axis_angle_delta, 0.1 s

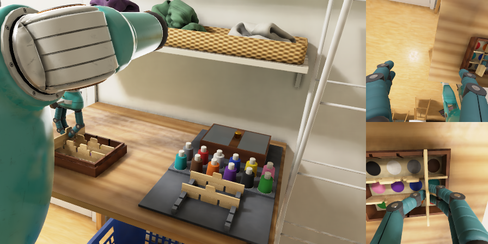R 435 70 70, -4 9 -100, 8 99 9, 0, tips 0 -9 145, 12 7 147, -12 7 146. L 441 327 209, 0 0 -100, 0 -100 0, 126, tips 0 75 145, 12 -74 147, -12 -74 147. Base. Camera -318 -494 498, 90 22 -38, 27 -96 8

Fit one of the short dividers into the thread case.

right position: 0.0 -0.1 -0.2; thumb: 0.0 2.4 -1.4; index: 0.0 -1.9 -1.0; middle: 0.0 -1.8 -0.9
left position: 0.0 0.0 0.0
